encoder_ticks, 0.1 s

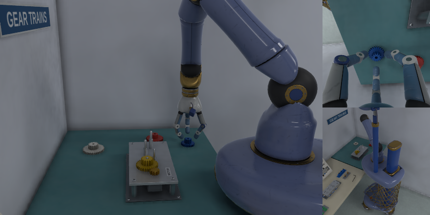R joints 3 40 -47 125 50 37 -68, 328 -252 49, -2 0 -100, 95 -32 -1, 45, tips 0 -30 147, 26 15 147, -27 15 147. Torso joints 593. Base. Camera 256 740 478, 17 -93 -32, -98 -18 2
2080,2505,1510,3470,2618,2469,1279,45,0,-30,147,26,15,147,-27,15,147,593,0,0,2048

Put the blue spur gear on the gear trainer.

2093,2515,1523,3465,2629,2462,1271,45,0,-30,147,26,15,147,-27,15,146,593,0,0,2048
